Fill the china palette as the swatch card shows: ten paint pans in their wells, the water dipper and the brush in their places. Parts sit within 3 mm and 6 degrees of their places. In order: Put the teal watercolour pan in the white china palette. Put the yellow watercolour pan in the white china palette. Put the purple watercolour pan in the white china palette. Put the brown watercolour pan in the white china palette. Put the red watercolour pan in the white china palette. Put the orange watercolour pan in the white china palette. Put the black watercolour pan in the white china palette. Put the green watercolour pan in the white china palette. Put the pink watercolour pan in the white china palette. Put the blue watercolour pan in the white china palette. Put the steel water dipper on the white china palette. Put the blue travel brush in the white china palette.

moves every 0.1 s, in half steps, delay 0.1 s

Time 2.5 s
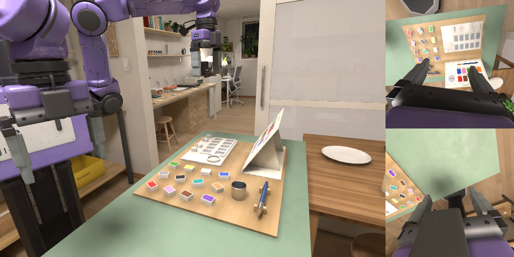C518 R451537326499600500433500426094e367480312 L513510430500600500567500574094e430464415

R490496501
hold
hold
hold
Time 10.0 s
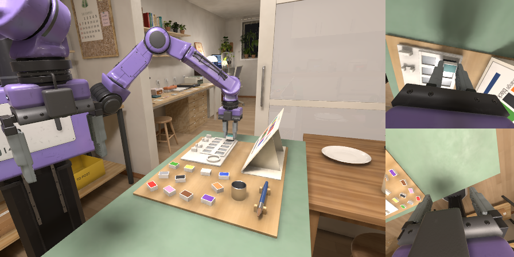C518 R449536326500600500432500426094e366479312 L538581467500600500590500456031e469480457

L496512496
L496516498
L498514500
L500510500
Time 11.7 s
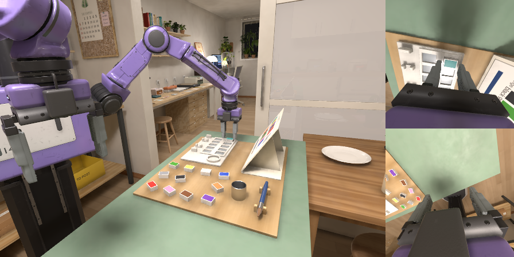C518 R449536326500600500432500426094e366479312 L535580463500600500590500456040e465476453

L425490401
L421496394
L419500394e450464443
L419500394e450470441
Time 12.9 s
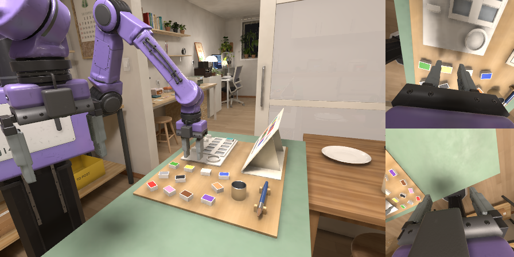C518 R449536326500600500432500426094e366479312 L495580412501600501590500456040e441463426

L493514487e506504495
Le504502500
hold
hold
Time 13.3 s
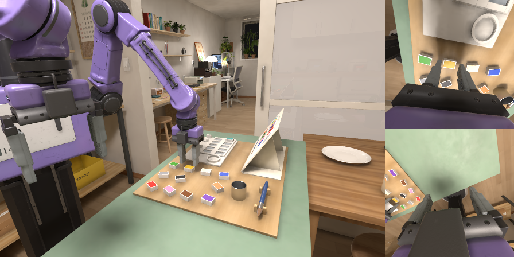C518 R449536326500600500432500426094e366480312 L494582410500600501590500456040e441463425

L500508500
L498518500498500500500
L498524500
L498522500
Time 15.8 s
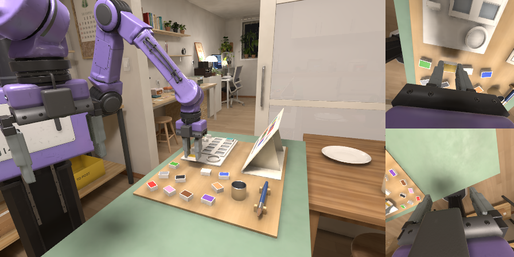C518 R449536326500600500432500426094e366480312 L500577418500600499590500456031e444462432

L579498598
L579500598
L579500600
L579502598e553530543
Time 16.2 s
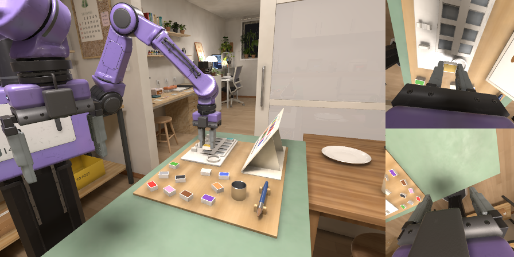C518 R449536326500600500432500426094e366480312 L514576435499600499590500456031e453466442

L579502598
L574506593
L567510584
L551520563
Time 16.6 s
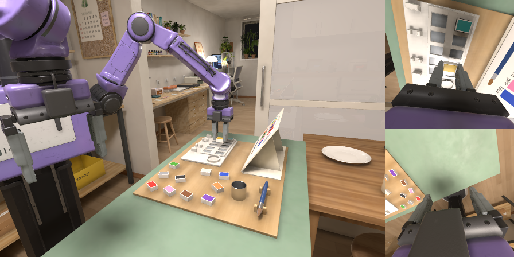C518 R449536326500600500432500426094e366479312 L528577452499600499590500456031e462472450

L535526543
L518522520
L507514507
hold
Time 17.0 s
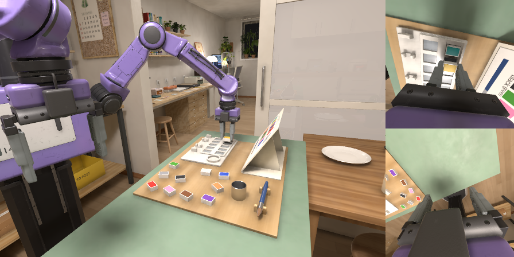C518 R449536326500600500432500426094e366479312 L534581459500600499590500456031e466477453

hold
hold
hold
L500506498
L498514498
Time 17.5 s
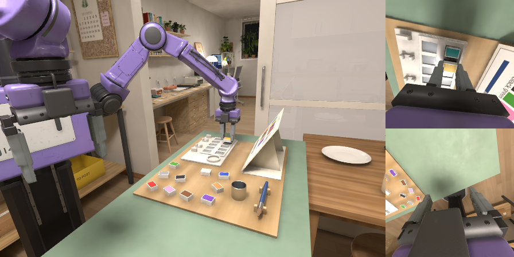C518 R449536326500600500432500426094e366479312 L534581459500600500590500456031e467477453

L498518498
L498516500
L500512500
hold
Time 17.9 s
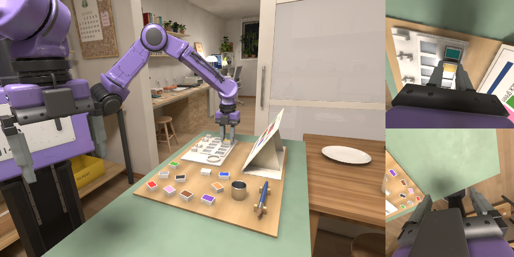C518 R449536326500600500432500426094e366479312 L534584459500600500590500456031e468478453

hold
L498502498500500500510
L498502498500500500509
hold
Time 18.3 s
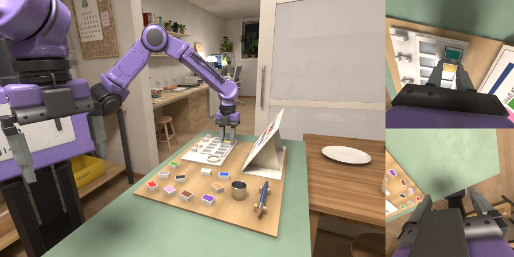C518 R449536326500600500432500426094e366479312 L534585459500600500590500456041e468478453

L500498500
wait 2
L500500500
L500498500
L500484496
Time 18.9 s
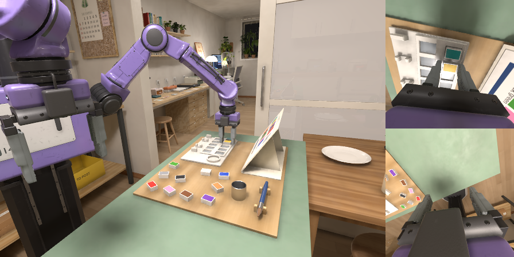C518 R449536326500600500432500426094e366479312 L534585459500600500590500456040e468478453

L497470488
L488464459500502500500
L478468426500504500500e473472457
L471478396500506500500
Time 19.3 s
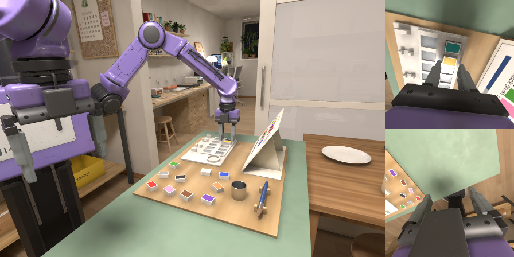C518 R449536327500600500432500426094e366479312 L532579453500600499590500455040e465475449

L468490381
L465496373500504500500
L465500371500506500500
L463500373500506500500
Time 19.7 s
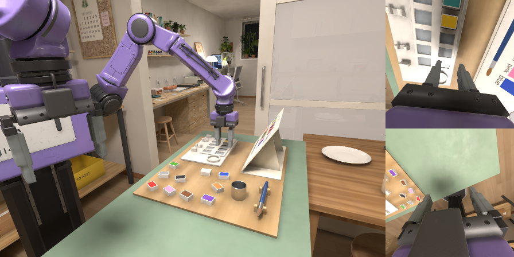C518 R449536326500600500432500426094e366480312 L526578431500600500588500453040e460471438

L463500371500506500500e479496432
L465500371e479500432
L465500371498506500500e479504434
L465500373
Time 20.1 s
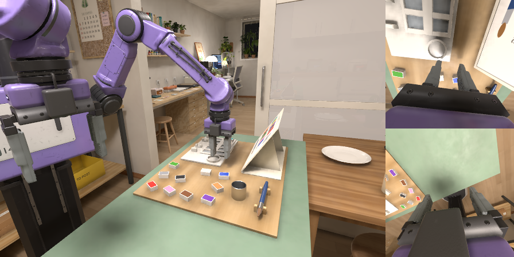C518 R449536326500600500432500426094e366479312 L519578408501600501587500450040e456471426

L465498373498506502500
L465498373
L465500373500506500500
L467504377
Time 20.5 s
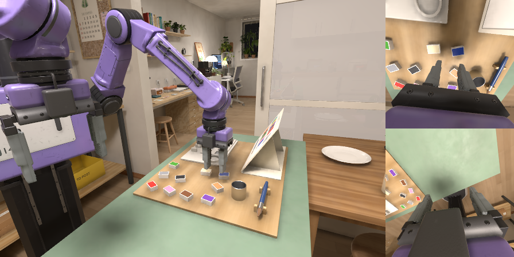C518 R449536326500600500432500426094e366479312 L512578385500600500585500447040e452473415

L468508389498506500500
L475514414
L484518439e496522464
L491518469e497516474
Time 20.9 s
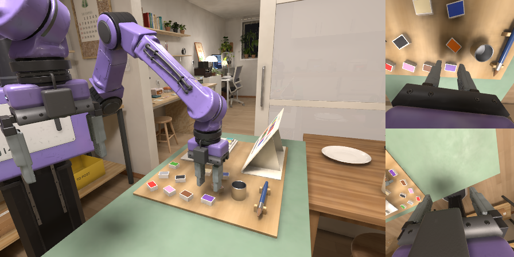C518 R449536326500600500432500426094e366479312 L507580369500600500584500445040e450477407

L497512488e499510486
L500506498e502504498
Le502502502
hold
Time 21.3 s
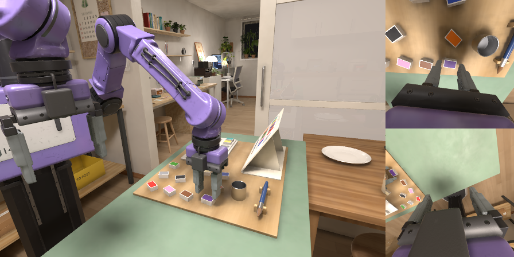C518 R449536326500600500432500426094e366480312 L507582367500600500584500445040e450478405

hold
hold
L500508500
L500516500502502500500
L500522500
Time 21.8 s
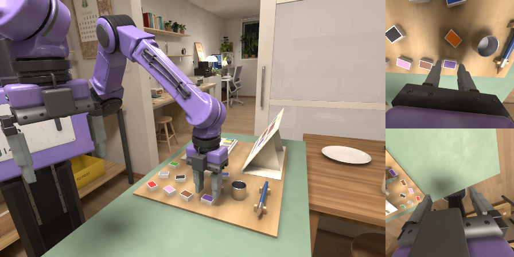C518 R449536326500600500432500426094e366480312 L507583367500600500584500445040e451479405

L502522500
L500516500
L500510500
hold
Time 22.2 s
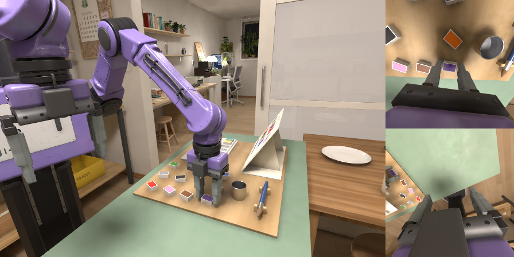C518 R449536326500600500432500426094e366480312 L507586367500600501583500444040e452480404

hold
hold
L500500500500500500493
hold
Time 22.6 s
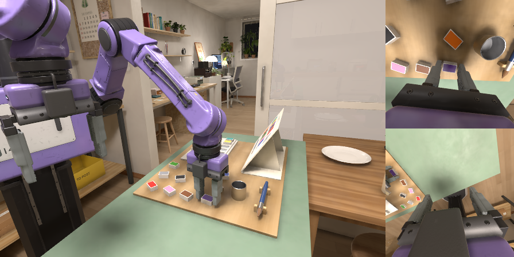C518 R449536326500600500432500426094e366480312 L507587367500600500583500444039e452481404

hold
L500500500500500500493
hold
hold
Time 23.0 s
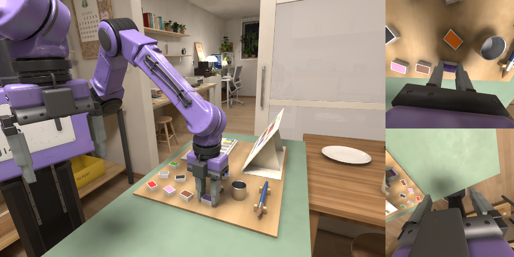C518 R449536326500600500432500426094e366480312 L507586367500600501583500444031e452481404

hold
L500500500500500500493
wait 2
L500484502
L501468506500498500500
L507450527
L512444553500496500500
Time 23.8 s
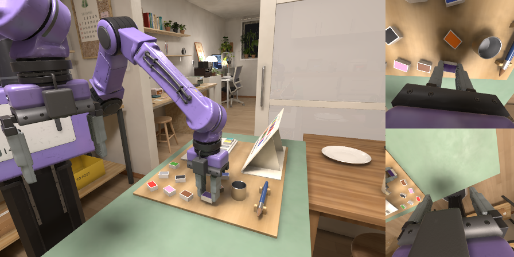C518 R449536326500600500432500426094e366480312 L508582368500600500584500445031e451478406

L521456584500496500500
L525474608500494500500
L530490619e512474555
L533498623500496500500e514480555
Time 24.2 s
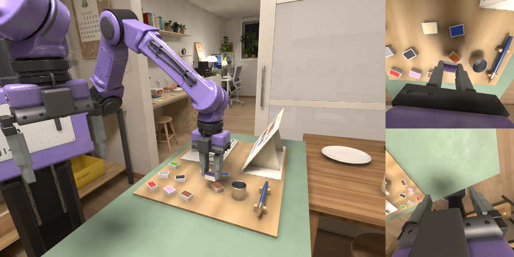C518 R449536326500600500432500426094e366480312 L512576385500600500585500448031e451472416

L533500623500496500500
L531500623500494500500
L531498623502494500500
L531500623502494500500
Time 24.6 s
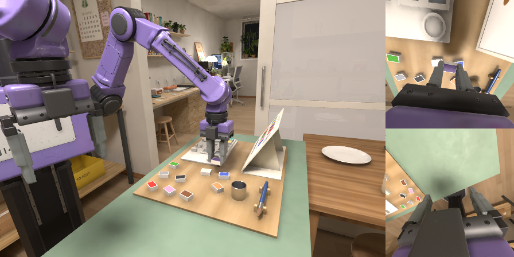C518 R449536326500600500432500426094e366479312 L518576407500600499587500450031e455470427

L531500623502494500500
L531500621e518502554
L531500621502494500500e517506552
L531500621e519508552
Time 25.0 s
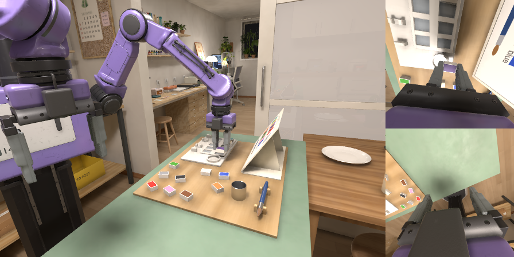C518 R449536326500600500432500426094e366480312 L524576429500600500588500453031e458470437

L530504616500494500500e522512554
L527510606
L520518580500496500500
L514524553
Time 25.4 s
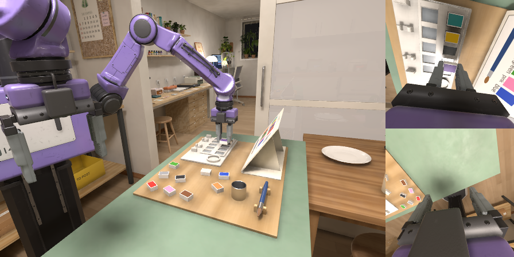C518 R449536326500600500432500426094e366479312 L530578448500600499590500455031e462472447

L507522525
L503514508
hold
hold
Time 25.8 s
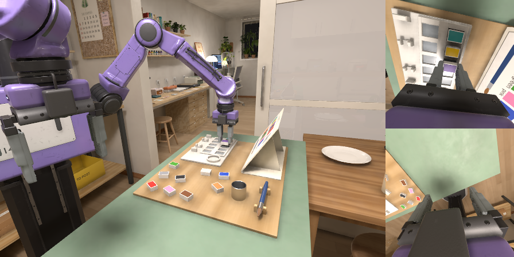C518 R449536326500600500432500426094e366479312 L531581451500600500590500456031e464474448

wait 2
L500506500500498498500
L498514500
L498518502
L500516500500498500500
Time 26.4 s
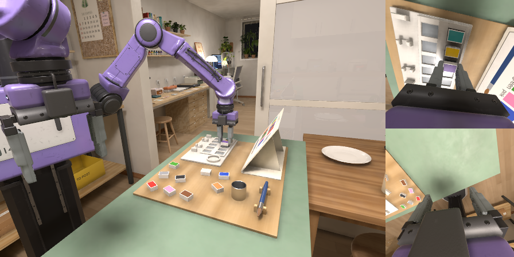C518 R449536326500600500432500426094e366479312 L530582451500600500590499457031e465475448

L500512500
hold
hold
L500502500500500500510
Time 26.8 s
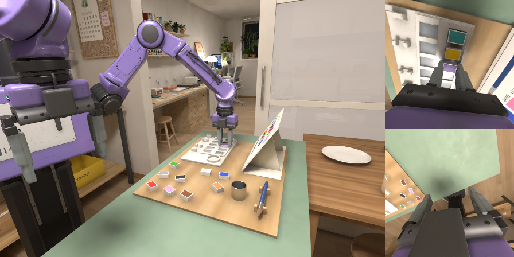C518 R449536326500600500432500426094e366479312 L530584451500600500590500457031e466475448

L500502500500500500509
hold
hold
hold
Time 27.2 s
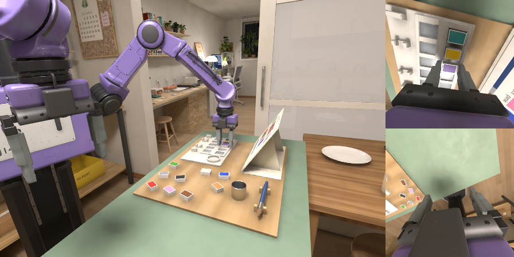C518 R449536326500600500432500426094e366479312 L530585451500600500590500457040e466476448

hold
L498484498
L495470492500502500500
L485464467500504500500
L472468439500508500500
L459480412500510500500
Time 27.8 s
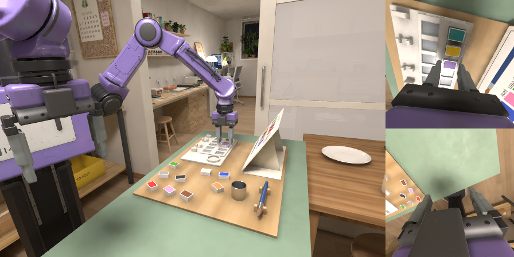C518 R449536326500600500432500426094e366479312 L529580448500600500590500456040e462472446

L451490396500510500500
L448496389500510500500e468480441
L448500387500510502500
L448500389500510502500
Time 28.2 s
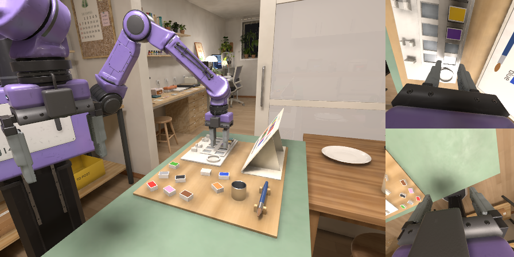C518 R449536326500600500432500426094e366479312 L520578430501600500587499450040e456468436

L446500389500510502500
L446500389500510500500
L448500387498512500500
L448500387498512500500e469500449
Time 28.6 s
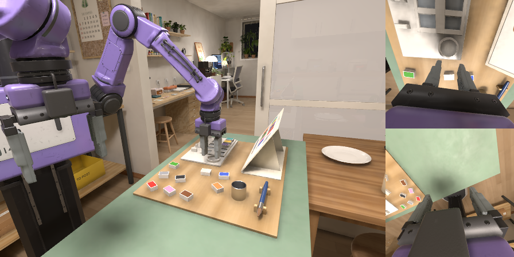C518 R449536326500600500432500426094e366479312 L511578410500600501584500445040e450467427

L448498387498512500500
L448500389500510500500
L448500389500510500500
L451504394498510500500
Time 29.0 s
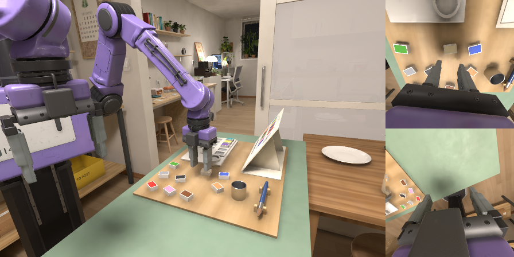C518 R449536326500600500432500426094e366480312 L501578390501600501580500439040e444467418

L456508404498510502500
L466514427
L477518450498506500500e495514468
L487516475
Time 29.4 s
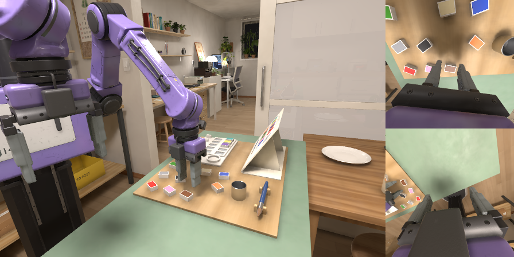C518 R449536326500600500432500426094e366480312 L493580375500600501576500435040e442470411

L495512490
L500506498500500500500
hold
hold
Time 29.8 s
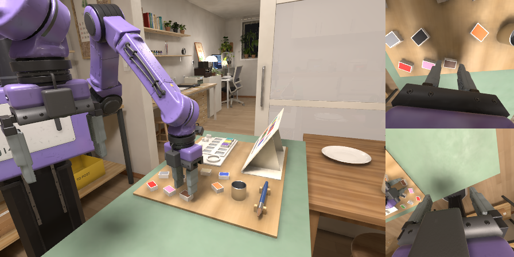C518 R449536326500600500432500426094e366479312 L492582372501600500575500434040e442471409

hold
hold
L500508502
L500518502
L500524502
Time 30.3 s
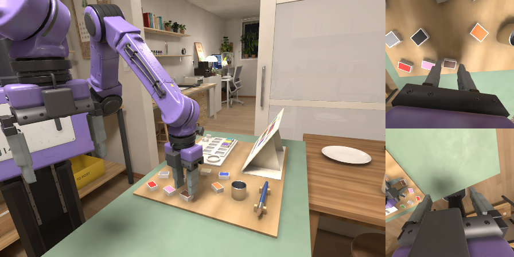C518 R449536326500600500432500426094e366479312 L492583373501600500575500434040e442471409

L500522500
L500516498
hold
L500504500
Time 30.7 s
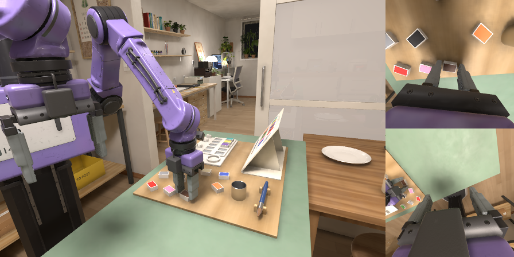C518 R449536326500600500432500426094e366479312 L492586373500600500575500434040e444473408

hold
L500502500500500500493
L500500500
L500500500500500500493
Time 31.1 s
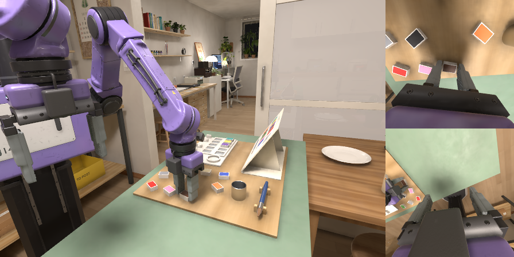C518 R449536326500600500432500426094e366479312 L493587373500600500575500434033e444473408

hold
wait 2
L498500500500500500493
hold
hold
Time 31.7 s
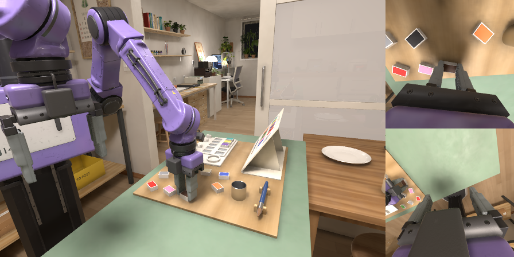C518 R449536326500600500432500426094e366479312 L492587373501600500575500434031e444473408

hold
L500482502500498500500
L503466506
L513450529500494500500
L526446556500492502500
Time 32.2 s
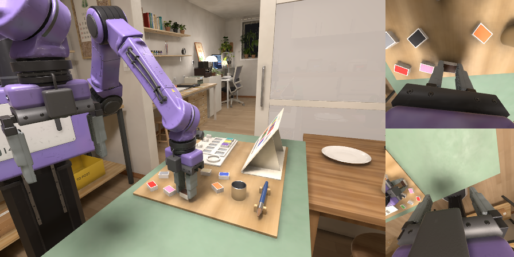C518 R449536326500600500432500426094e366479312 L493583373501600500576500435031e442470410

L539458584500490502500
L549476604500490500500e514482553
L552492615500490500500e521490550
L555498619500488500500e525494550
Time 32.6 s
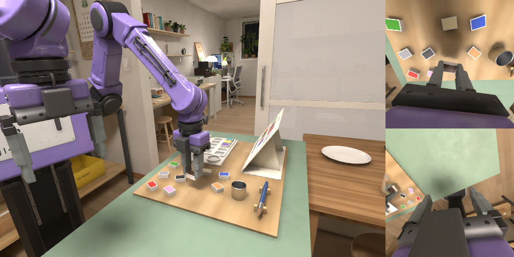C518 R449536326500600500432500426094e366480312 L500576388500600500580500440031e445467420

L555500619502488500500
L555500619502488500500
L555500619502488500500
L555500619500488500500
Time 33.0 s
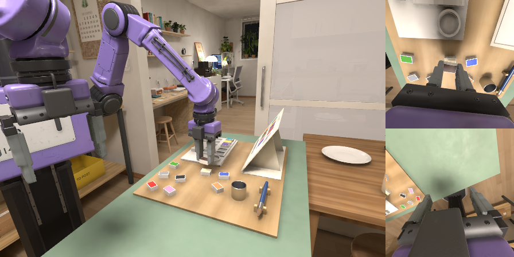C518 R449536326500600500432500426094e366480312 L510576409500600500584500446031e451466430

L555500619502488498500
L554500617502488498500e531512547
L552504611502490498500e533516543
L547510602502490500500e534520541
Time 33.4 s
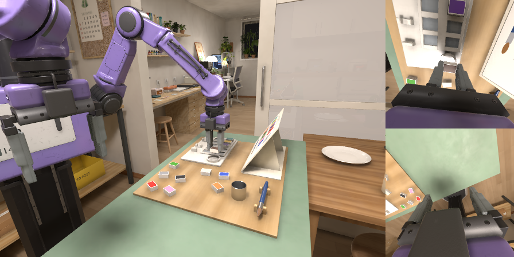C518 R449536326500600500432500426094e366479312 L520576430500600500588500452031e457468439

L536520579502492500500e532522533
L524524554500494500500e526520519
L513522527e517514508
L505512510e508506503
